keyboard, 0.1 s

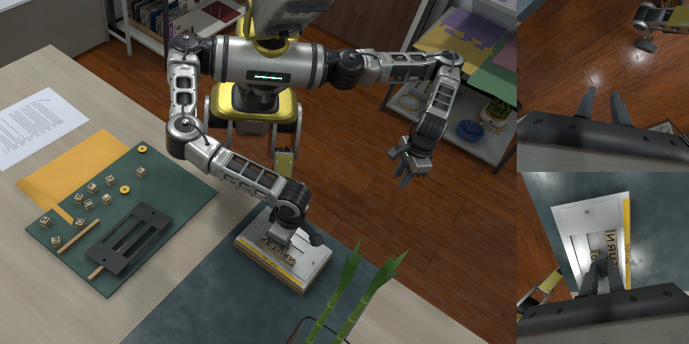R 190 986 598, 7 99 11, -53 13 -84, 17. L 527 955 806, 0 100 0, -17 0 99, 28. Base. Camera 1075, 10 77 63, 99 -13 0

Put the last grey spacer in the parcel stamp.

R> d12 f3 s2 e1 x4
